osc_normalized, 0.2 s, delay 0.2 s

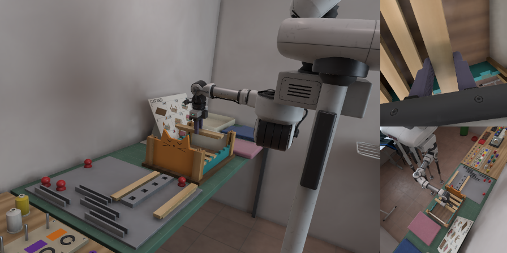R 682 -408 923, -1 -18 -98, 0 -98 18, 29. Base. Camera 100 805 1318, 44 -85 -27, -87 -48 10

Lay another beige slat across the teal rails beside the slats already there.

[-0.003, 0.002, -0.063, 0.000, 0.000, 0.000, 0.99, 0.000, 0.000, 0.000]
